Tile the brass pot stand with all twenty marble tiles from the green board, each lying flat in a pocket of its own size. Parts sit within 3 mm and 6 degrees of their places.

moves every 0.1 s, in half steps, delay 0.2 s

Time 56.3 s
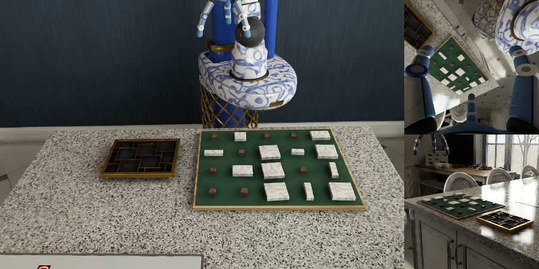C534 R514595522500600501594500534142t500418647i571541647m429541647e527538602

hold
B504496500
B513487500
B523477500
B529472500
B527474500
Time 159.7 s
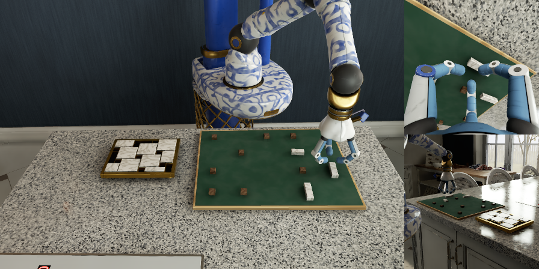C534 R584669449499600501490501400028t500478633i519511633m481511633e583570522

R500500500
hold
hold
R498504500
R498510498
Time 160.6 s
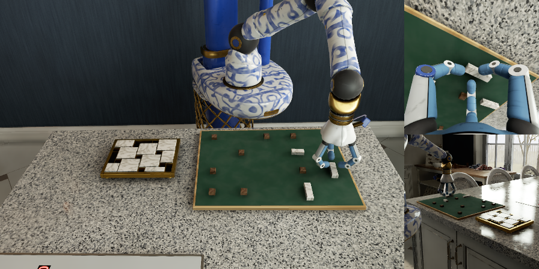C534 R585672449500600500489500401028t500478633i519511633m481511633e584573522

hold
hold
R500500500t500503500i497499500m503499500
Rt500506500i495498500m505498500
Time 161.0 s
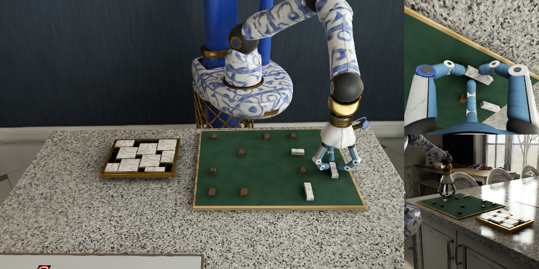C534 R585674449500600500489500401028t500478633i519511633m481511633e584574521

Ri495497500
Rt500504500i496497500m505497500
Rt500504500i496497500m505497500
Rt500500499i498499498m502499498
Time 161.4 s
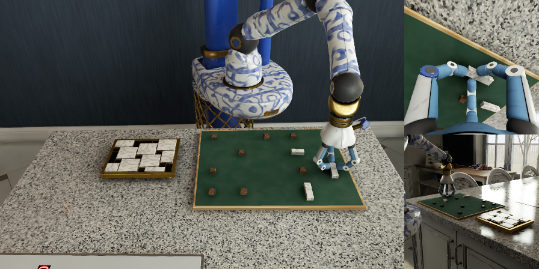C534 R585674449500600500489500401018t500483633i515509633m485509633e584574521

Rt500502498i495498496m505498496
Rt500503496i492496494m507496494
Rt500504497m508496494
hold
hold
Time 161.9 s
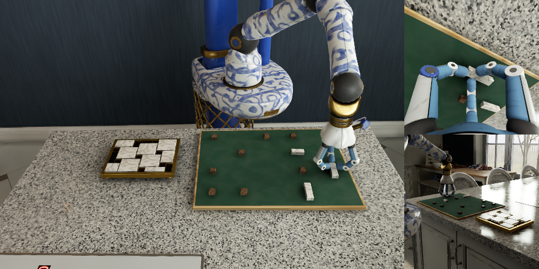C534 R585674449500600500489500401017t500484632i515508633m485508633e584574521

R500490500i491497495
R498480502
R488472503500496500500m509499496
R475470508500490500500t500502499i491497494
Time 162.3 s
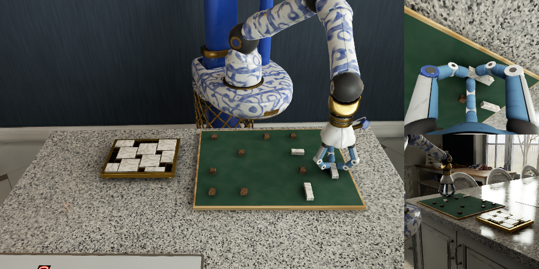C534 R585673449500600500489500401016t500485631i515508633m485507632e584573521

R450468513500480500500
R428470519500472500500m509499495
R409480523500468500500
R397492526500468502500e455464504
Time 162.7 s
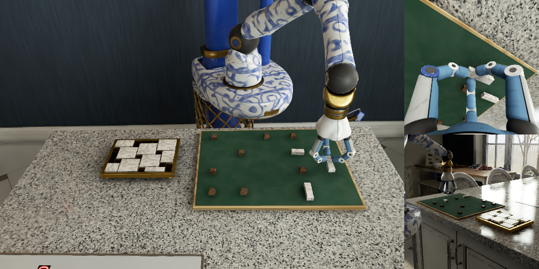C534 R579667450500600500496500400016t500485631i515508633m485507633e581568523

R393498528500468502500i490497494e454468502
R391500530500466502500t500501500e450470497
R391500530500466500500
R391500530500468502500
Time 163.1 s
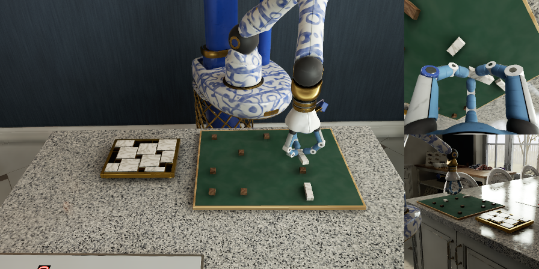C534 R559665456500600500520499402016t500485631i515508633m485507633e571559524

R391498528500468502500
R393498528502468502500
R393500530502468502500
R393500530500468502500m510499494
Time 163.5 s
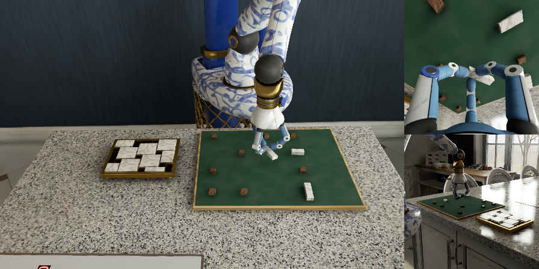C534 R536665462500600499543499410016t500485631i515508633m485507633e558553523

R393498530500468502500i490498493e446492495
R391498530500468502500e446496493
R391500528500468502500e445498491
R391500528500466500500m510500494e440500492
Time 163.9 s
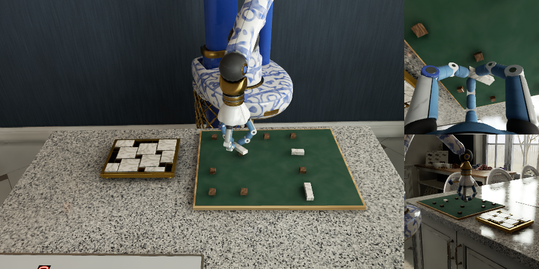C534 R514665468500600500563500422016t500485632i515508633m485507633e546551522

R391500530500466500500e440504492
R391498530500468502500t500500501
R393498530500468502500
R393500530500468502500
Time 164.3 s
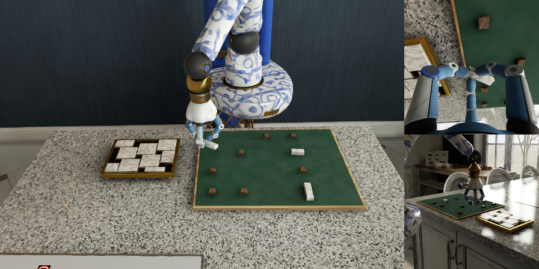C534 R491665474501600500580499439016t500485631i515508633m485507632e533551520

R393500530500468502500
R391498530500468502500
R391498530498466502500
R395500530498466502500
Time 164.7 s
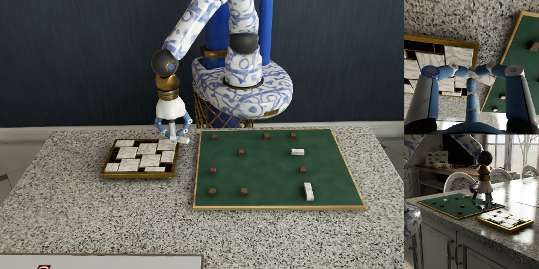C534 R468665480501600500591500459016t500485632i515508633m485507632e520553519

R409504525500468502500e446522497
R430508519500470502500
R452514513500476502500i489498494
R471518509500486502500
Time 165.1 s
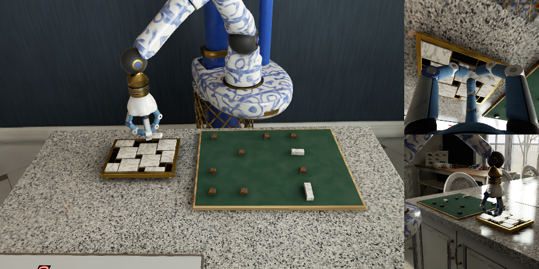C534 R447665486501600500598499483016t500485632i515508632m485507632e506557519

R488516503500494502500
R496512500
hold
Ri489499494
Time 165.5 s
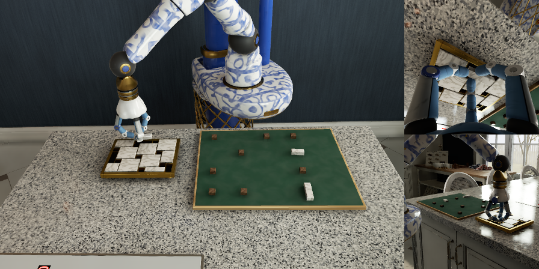C534 R440669487500600500600500495016t500485632i515508633m485507632e500561518

hold
hold
R500504500500502500500
R500508500500504500500t500503497i492496495m508497495
R500510500500504500500
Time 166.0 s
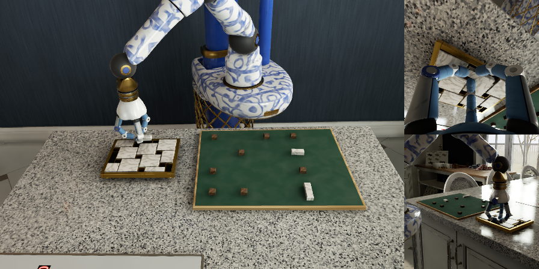C534 R440669488500600500600500495016t500485632i515508633m485507632e500561518

R500508500
R500506500t500502498i492497495
R500506500
hold
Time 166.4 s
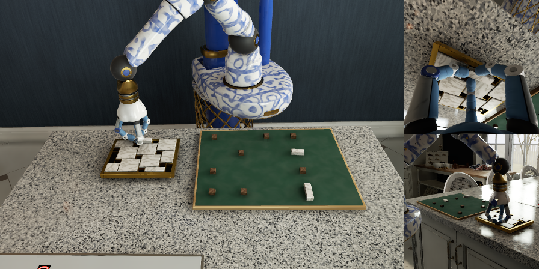C534 R440671488500600500600500493015t500486631i515507632m485507632e500562517

Rt500501500
hold
Ri491499496
Ri493499497m506498496
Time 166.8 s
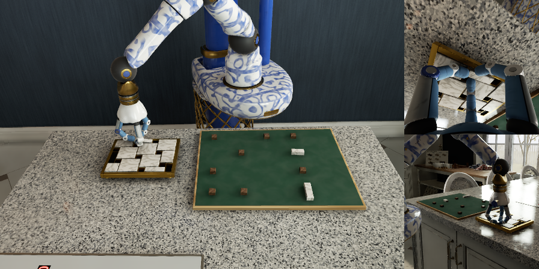C534 R440672488500600500600500493015t500486630i515506632m485507632e499562517

Rt500501500i498500499m502499499
R500500500t500499500i501500500m499500500
Rt500498500i501501500m499501500
Rt500497500i502501500m498501500
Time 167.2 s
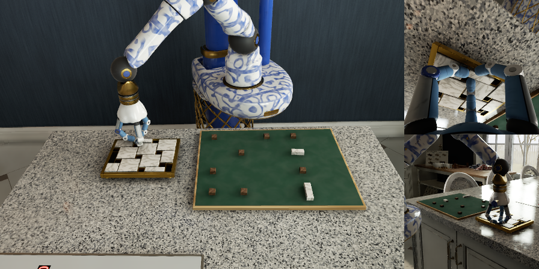C534 R440672488500600500600500493015t500486631i515506632m485507633e499562517

Rt500494500i504503500m496503500
Rt500494501i503503500
Ri502503500m498503500
Rt500498501i501502500
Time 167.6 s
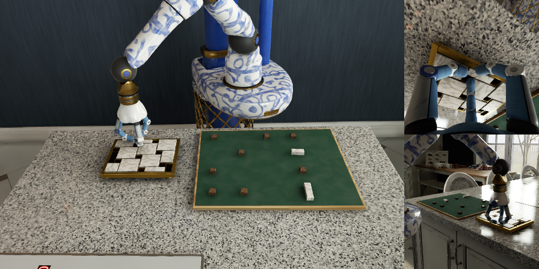C534 R440672488500600500600500493020t500483631i517507632m483508633e499562517

hold
Ri500501500
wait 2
R500490500
R502482500
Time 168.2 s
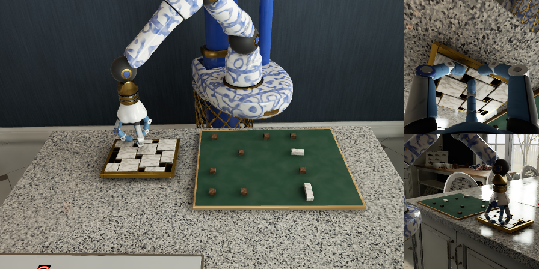C534 R440672488500600500600500493027t500478632i519511632m481511633e499562517

R511472495500504500500
R523470490500510498500
R546476478500522498500
R565486468500530500500
